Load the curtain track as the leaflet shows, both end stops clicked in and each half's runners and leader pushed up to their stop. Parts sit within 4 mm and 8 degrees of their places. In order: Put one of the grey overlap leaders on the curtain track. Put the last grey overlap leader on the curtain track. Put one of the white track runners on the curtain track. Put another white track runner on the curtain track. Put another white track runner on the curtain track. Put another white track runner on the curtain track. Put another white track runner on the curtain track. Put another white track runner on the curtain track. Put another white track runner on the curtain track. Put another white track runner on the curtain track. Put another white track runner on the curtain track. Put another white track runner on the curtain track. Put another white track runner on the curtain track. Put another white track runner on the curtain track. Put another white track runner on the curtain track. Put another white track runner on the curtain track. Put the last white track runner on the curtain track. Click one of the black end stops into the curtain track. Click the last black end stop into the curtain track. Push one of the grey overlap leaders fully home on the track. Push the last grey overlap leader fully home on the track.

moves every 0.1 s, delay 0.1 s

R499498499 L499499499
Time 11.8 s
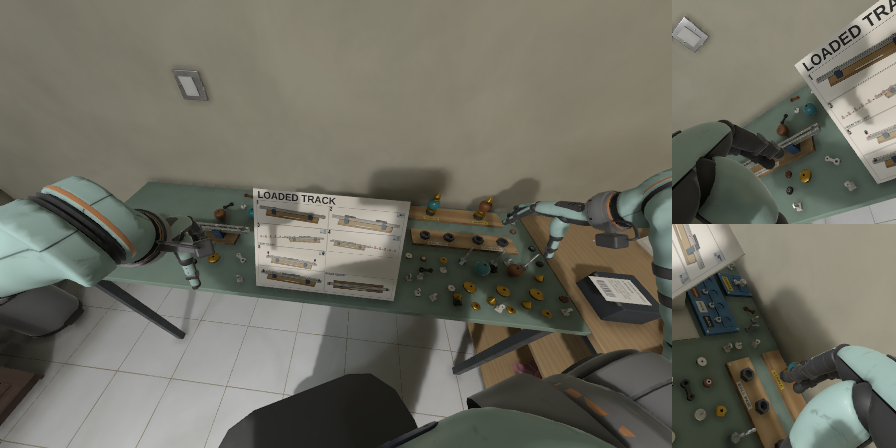C547 R598588326500600500469500595081t513490603i518589604m503590605e617592250 L439580304500600500531500405081t513510603i518411604m503410605e376554260 E482543

E511499
E536498
E568497
E592496
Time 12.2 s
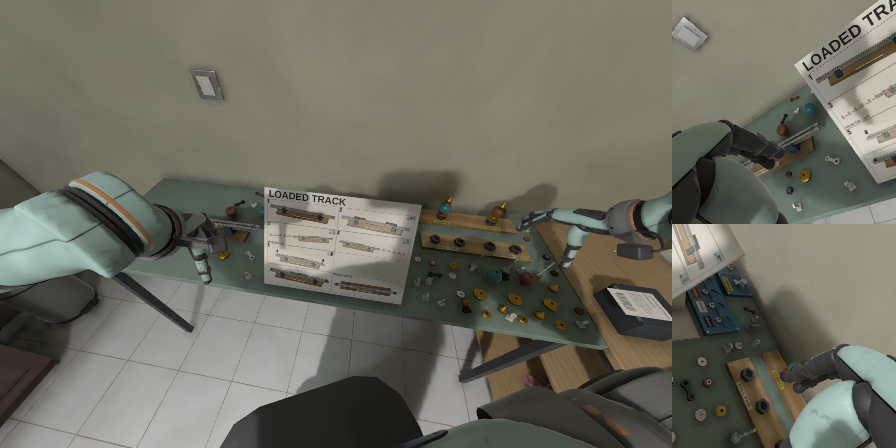C547 R605588317500600500477500597081t513490603i518589604m503590605e618592240 L445580309500600500523500403081t513510603i518411604m503410605e379555270 E487543

E597495
E580496
E549497
hold
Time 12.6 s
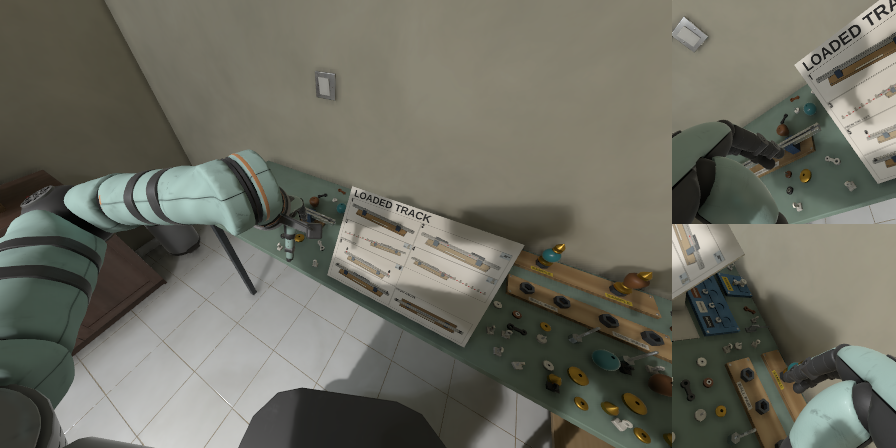C546 R631588266500600500517500599081t513490603i518589604m503590605e613592191 L480581322500600500483500401081t513510603i518411604m503410605e405555312 E510541

hold
hold
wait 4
Li499500500m500508500
Li497500500m500529494
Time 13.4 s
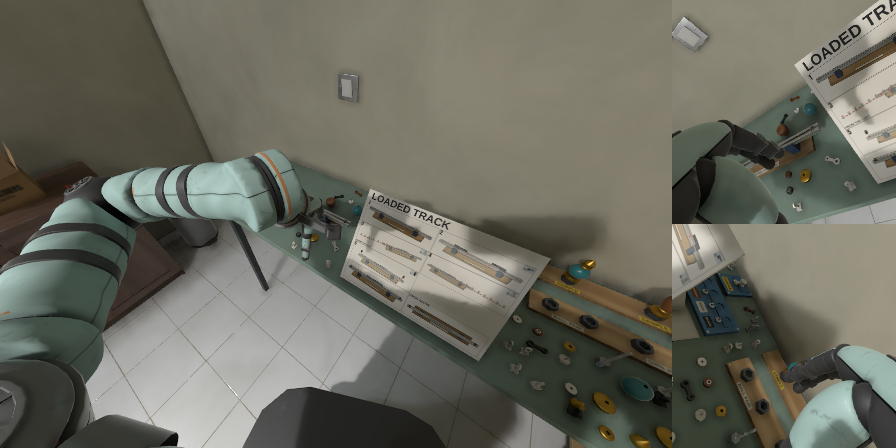C546 R632589263500600500520500598081t513490603i518589604m503590605e612592188 L483581322500600500480500402081t513510603i518411604m503410605e407555315 E511541

Li496500500m501546476
Li496500500m502542464
Lm503523468
hold
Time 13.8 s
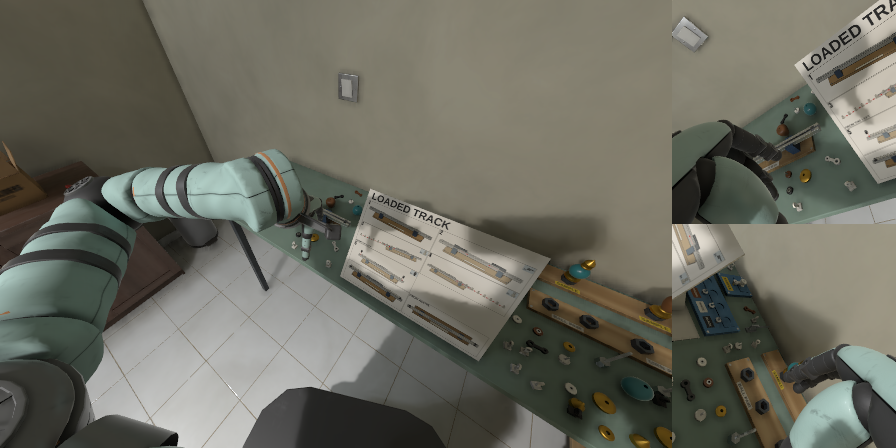C546 R632589263500600500520500598081t513490603i518589604m503590605e612592188 L483581322500600500480500402062t513510603i513411604m505460577e407555315 E511541

Lm500502493
Lm500501495
Lm500500496
Ri499500500m500492500
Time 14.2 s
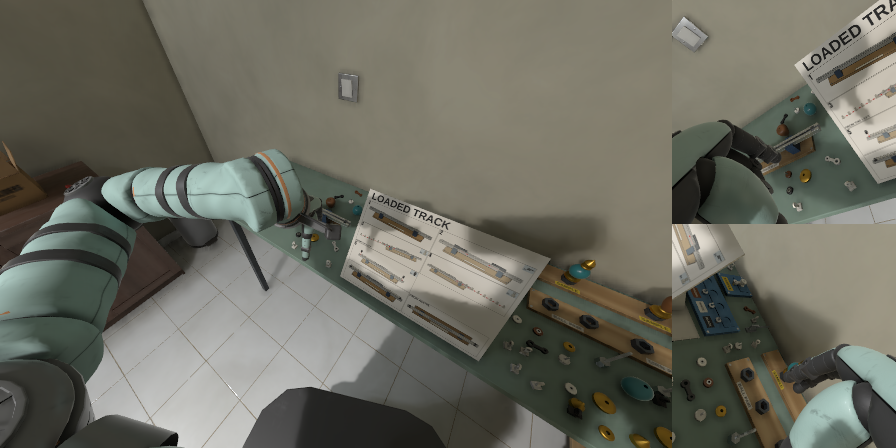C546 R632589263500600500520500598081t513490603i518589604m503590605e612592188 L483581322500600500480500402060t513511603i513412604m505464565e407555315 E511541

Ri497500500m500471494
Ri496500500m501454476
Ri496500500m502458464
Rm503477468
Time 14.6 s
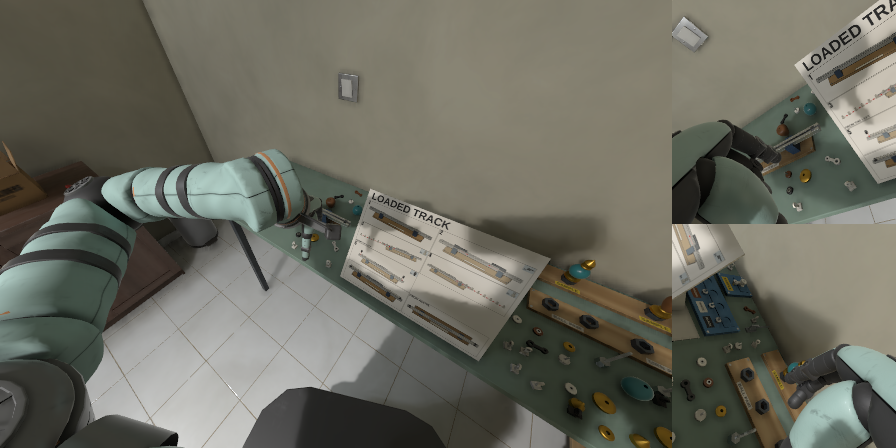C546 R632589263500600500520500598072t513490603i515589604m502560598e612592188 L483581322500600500480500402060t513511603i513412604m505463562e407555315 E511541

hold
Rm500498493
Rm500499495
Rt500503501i500496501m500500496 L499498499t500496501i500504501
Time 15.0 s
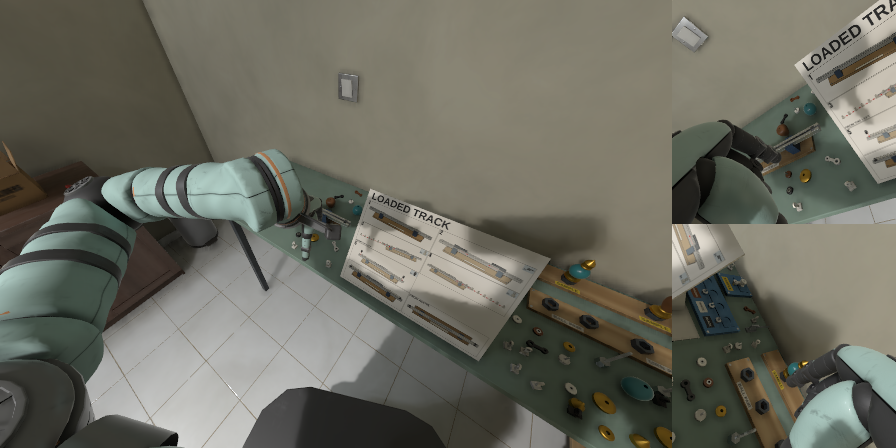C546 R632589263500600500520500598060t513489603i513588604m505537566e612592188 L483581322500600500480500402060t513511603i513412604m505463562e407555315 E511541

R499497499t500509501i500490501 L499497499t500491501i500510501
Rt500511501i500488500 Lt500488501i500512501
Rt500512500i500491499 Lt500487500i500509499
Rt500511500i500491499 Lt500488500i500508499
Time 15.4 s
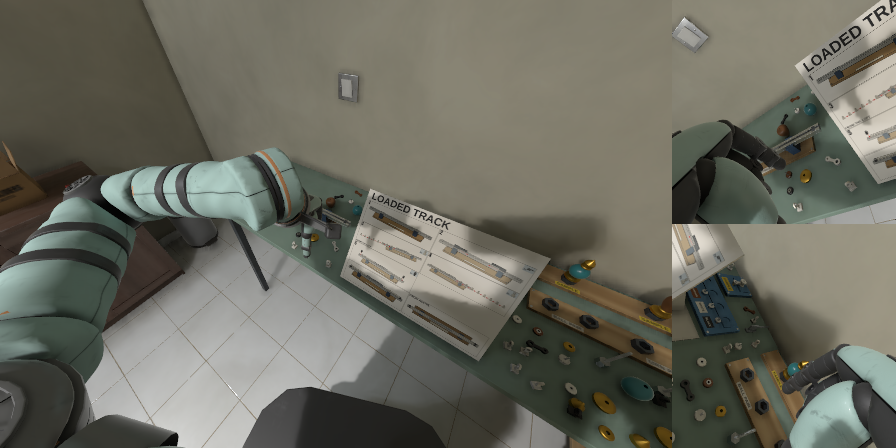C546 R632588263500600500520500598047t513497605i513577606m505537563e612592188 L483580322500600500480500402047t513502605i513423606m505463562e407554315 E511541

Rt500512500i500489500 Lt500488500i500510500
Rt500513500i500488500 Lt500487500i500512500
Rt500511500i500495500 Lt500498500i500503500
Rt500504500i500495500 Lt500503500i500501500
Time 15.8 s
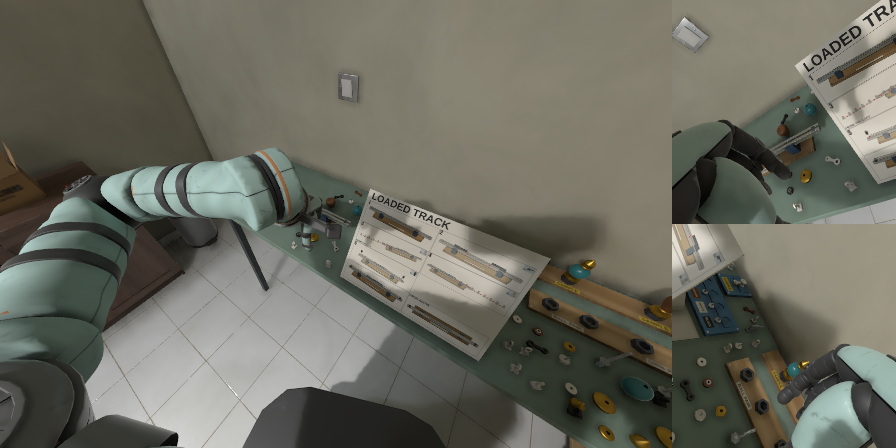C546 R632588263500600500520500598024t513513605i513563605m505537562e612592188 L483580322500600500480500402023t513486605i513436605m505463562e407554315 E511541

R498497498t500502500 L498497498t500499500i500503500
R497496498t500499500i500499500 L497497498i500505500
Rt500505499i500495499m500500499 Lt500495500
Rt500502500i500499500m499500500 Lt500498500i500501500
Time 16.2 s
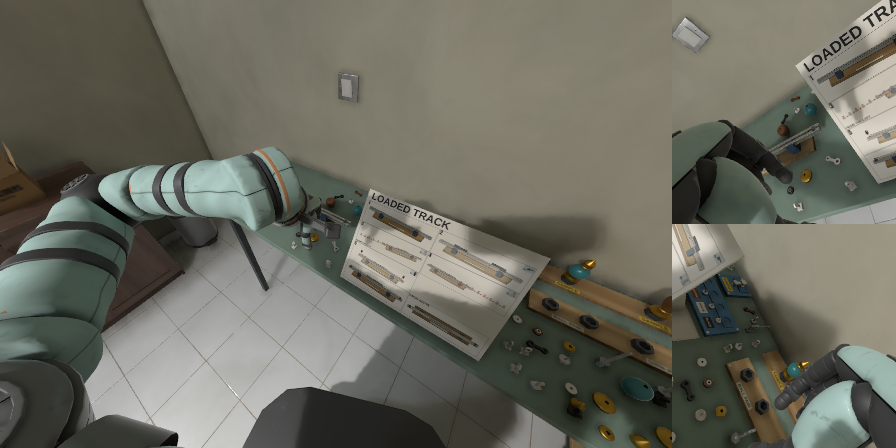C546 R632588262500600500520500598020t513516605i513561605m505537562e612591187 L483580322500600500480500402023t513486605i513438605m505463562e407554315 E511541

Rt500503500i500497500m500500499 Lt500495499i500505499m500500499
Rt500499500i500502500m500500501 Lt500498500i500501500m500500501
Ri500501500 L498495501500502500500t500498500m500500501
Rt500499500 L497488506500504500500t500496500i500503500m500500499
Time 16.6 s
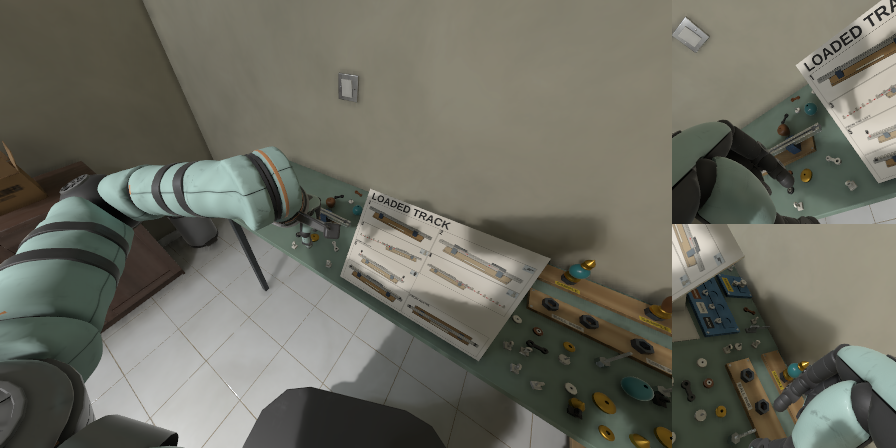C546 R632588262500600500520500598016t513519604i513559605m505537562e612591187 L483580322500600500480500402017t513482604i513442605m505463562e407554315 E511541

R499498499 L494477514500508500500t500498500i500501500m500500499
L491464522500513499500t500498500i500503500e493507496
L488457528500516499500t500494499i500506499m500500499e496507497
L488455529501517500500t500499500i499500500m500500501e501502500
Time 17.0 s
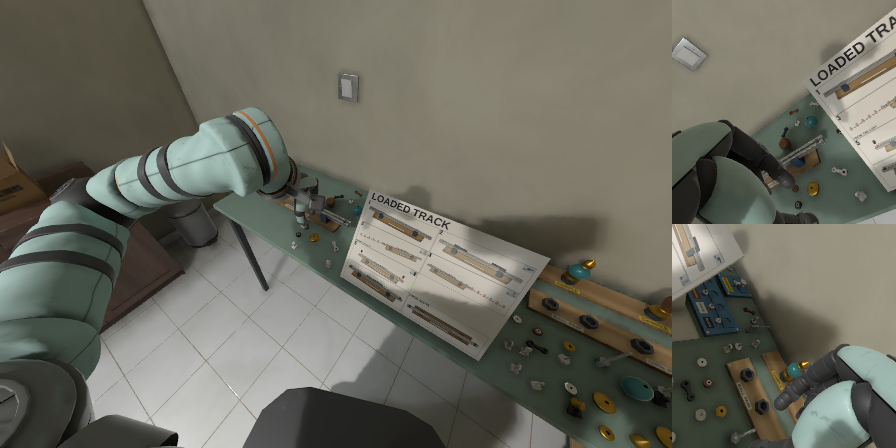C546 R632588262500600500520500598018t513518604i513560605m505537563e612591187 L481570328500600500468500405014t513480604i513443605m505464562e404555313 E511541

L490462524501514500500i500498500e504499502
L493475515501510500500
L496486507501505500500
L498494502
